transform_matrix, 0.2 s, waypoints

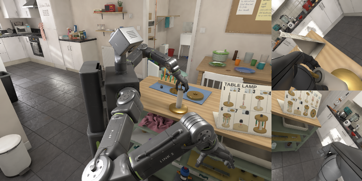R 314 -474 1024, 0 0 -100, 100 0 0, 81, tips 13 -10 103, 18 89 104, 3 90 105, -11 90 102, -24 88 86. L 480 123 984, 1 1 -100, -74 67 0, 39, tips 14 -12 105, 20 -63 105, 6 -63 105, -8 -35 47, -18 -35 42. Base. Camera 10 -772 1476, 14 88 -45, 99 -16 -1
right matrix: 0.000 1.000 -0.002 0.314 1.000 0.000 0.002 -0.474 0.002 -0.002 -1.000 1.024; gripper: 0.081; thumb: 0.013 -0.010 0.103; index: 0.018 0.089 0.104; middle: 0.003 0.090 0.105; ring: -0.011 0.090 0.102; little: -0.024 0.088 0.086
left matrix: -0.669 -0.743 0.008 0.480 -0.743 0.669 0.014 0.123 -0.016 0.004 -1.000 0.984; gripper: 0.039; thumb: 0.014 -0.012 0.105; index: 0.020 -0.063 0.105; middle: 0.006 -0.063 0.105; ring: -0.008 -0.035 0.047; little: -0.018 -0.035 0.042
base: 0.000 0.000 0.000

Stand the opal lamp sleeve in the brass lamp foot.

right matrix: 0.000 1.000 -0.002 0.313 1.000 0.000 0.001 -0.474 0.001 -0.002 -1.000 1.024
left matrix: -0.670 -0.743 0.008 0.480 -0.742 0.670 0.015 0.123 -0.017 0.004 -1.000 0.983; gripper: 0.042; thumb: 0.014 -0.010 0.105; index: 0.020 -0.064 0.105; middle: 0.006 -0.065 0.105; ring: -0.008 -0.034 0.047
